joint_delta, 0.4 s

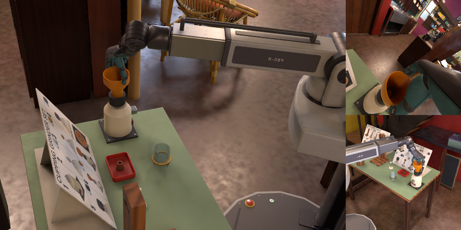R joints -15 93 138 -30 -71 58, 742 106 258, 0 0 -100, 78 -62 0, 83, tips 15 -4 122, 24 95 122, 6 94 123, -8 29 64, -17 31 56. Torso joints 708. Camera 229 1256 1132, 19 -74 -64, -95 -30 6

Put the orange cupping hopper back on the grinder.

R500497500499502501487t500499500i501500500m500501500r499500500l501500501
